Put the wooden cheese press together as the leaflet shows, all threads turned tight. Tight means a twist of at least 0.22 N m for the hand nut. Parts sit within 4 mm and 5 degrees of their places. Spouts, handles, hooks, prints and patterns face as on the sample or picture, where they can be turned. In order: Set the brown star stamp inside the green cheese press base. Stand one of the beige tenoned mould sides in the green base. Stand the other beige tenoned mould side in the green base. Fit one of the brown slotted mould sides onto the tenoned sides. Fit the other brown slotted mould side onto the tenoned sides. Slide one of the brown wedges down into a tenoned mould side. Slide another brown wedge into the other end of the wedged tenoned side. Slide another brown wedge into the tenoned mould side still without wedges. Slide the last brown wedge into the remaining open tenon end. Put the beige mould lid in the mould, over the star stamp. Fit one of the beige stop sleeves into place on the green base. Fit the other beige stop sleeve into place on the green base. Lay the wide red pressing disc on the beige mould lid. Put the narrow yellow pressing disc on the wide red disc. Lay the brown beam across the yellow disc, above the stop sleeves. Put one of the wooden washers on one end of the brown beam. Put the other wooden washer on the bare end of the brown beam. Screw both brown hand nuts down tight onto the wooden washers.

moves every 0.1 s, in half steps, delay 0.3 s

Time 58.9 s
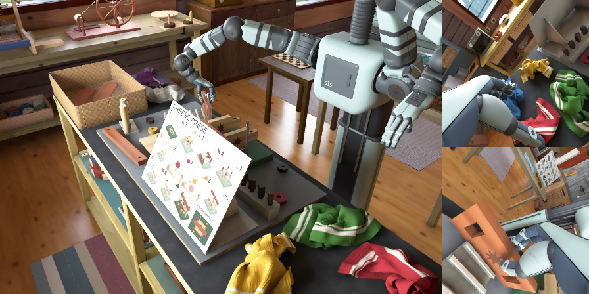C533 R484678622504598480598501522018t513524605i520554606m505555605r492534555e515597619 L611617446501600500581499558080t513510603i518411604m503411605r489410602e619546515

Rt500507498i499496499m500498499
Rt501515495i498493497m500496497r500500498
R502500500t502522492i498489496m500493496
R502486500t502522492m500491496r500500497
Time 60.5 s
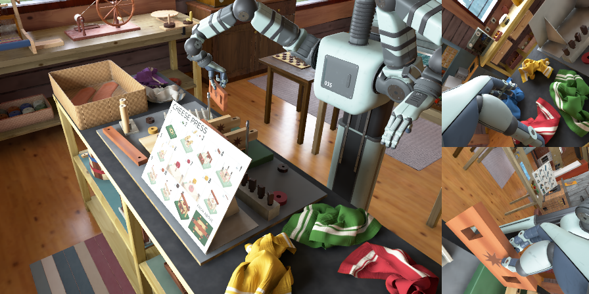C533 R502654607506598480594501534011t512527605i521550606m506551605r492534549e529569591 L611618446501600500581499558080t513510603i518411604m503411605r489410602e619546515

R567494413500484500500r500501500
R565500414500486500500
R565506414500490500500e551484464
R558510421498494498500e541486481
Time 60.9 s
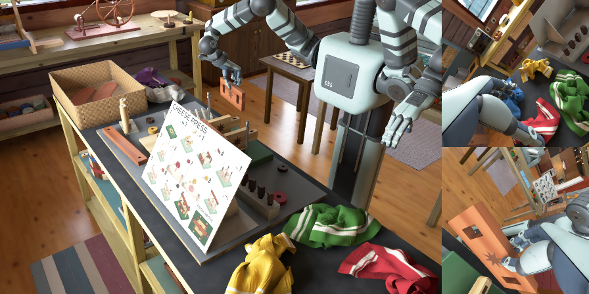C533 R515649593509598482589500546011t513527605i521550606m505551605r492535547e540564577 L611617446501600500581499558080t513510603i518411604m503411605r489410602e619546515

R549512436498496498500e527494484
R533522456e512506481
R516536480500500500500e498518480
R505548495
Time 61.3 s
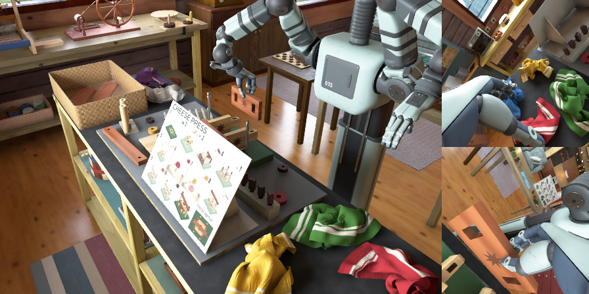C533 R528650574510598482585500552011t513527605i521550606m505551605r492536547e551561567 L612618446501600501581499558080t513510603i518411604m503411605r489410602e619546515

R500556502
R500556502
R501554504
R502540502
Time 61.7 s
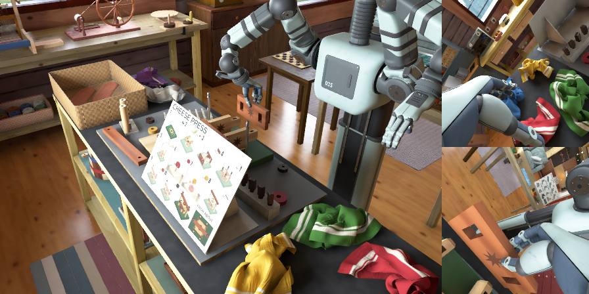C533 R532659568511598483585500553011t513527605i521550606m505551605r492536547e551567561 L611618446501600501581499558080t513510603i518411604m503411605r489410602e619546515

R502520502
hold
hold
hold
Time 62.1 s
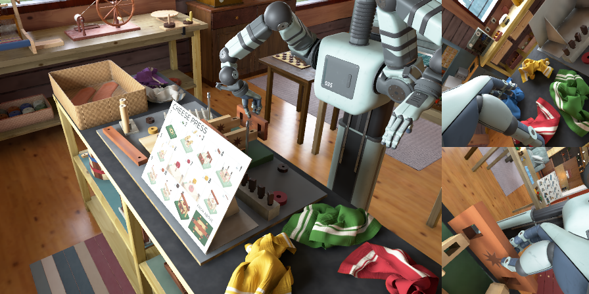C533 R532669568511598482585500553011t513527605i521550606m505551605r492536547e548572558 L611618446501600501581499558080t513510603i518411604m503411605r489410602e619546515

hold
R501498504
R499498504
hold
hold
